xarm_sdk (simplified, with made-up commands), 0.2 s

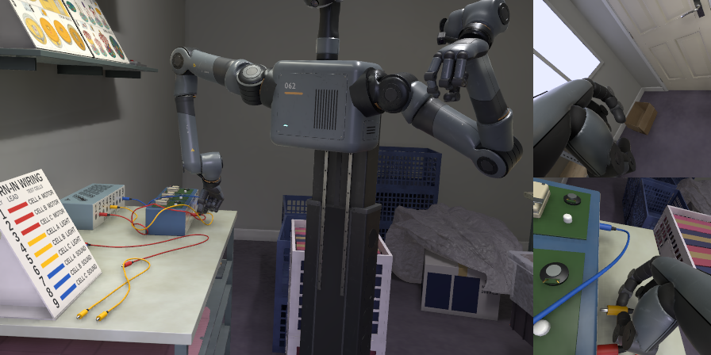R -29 -513 853, 24 -25 -94, -97 -15 -21, 0, tips 16 34 108, 25 54 109, 6 45 63, -14 43 57. L 391 441 1299, 20 -2 -98, -97 10 -20, 10, tips 18 -28 107, 26 -65 109, 6 -44 75, -13 -40 67. Base. Camera 1471 770 1307, -82 -55 -16, -56 82 4
right.set_servo_cartesian([-29.3, -513.4, 852.7, -167.5, -16.0, -84.9])
right.set_gripper_position(0)
right.move_thumb(15.7, 33.9, 107.6)
right.move_index(24.6, 54.2, 109.4)
right.move_middle(5.6, 45.4, 63.2)
right.move_ring(-13.6, 42.8, 56.7)
left.set_servo_cartesian([391.4, 441.0, 1298.8, -168.4, -0.1, -96.2])
left.set_gripper_position(90)
left.move_thumb(17.6, -27.7, 107.3)
left.move_index(25.6, -64.8, 108.7)
left.move_middle(5.6, -43.9, 74.6)
left.move_ring(-13.1, -39.7, 66.9)
base.move(0.0, 0.0, 0.0)

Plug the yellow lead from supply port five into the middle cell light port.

right.set_servo_cartesian([-25.9, -517.3, 851.8, -166.6, -18.7, -84.1])
right.move_thumb(18.2, 40.2, 105.3)
right.move_index(24.6, 48.2, 106.2)
right.move_ring(-13.6, 42.8, 56.8)
left.set_servo_cartesian([391.8, 440.7, 1298.8, -168.4, -0.1, -96.2])
left.set_gripper_position(91)
left.move_thumb(17.3, -28.1, 106.7)
left.move_index(25.5, -65.3, 108.3)
left.move_middle(5.6, -43.9, 74.5)
left.move_ring(-13.4, -40.5, 66.4)
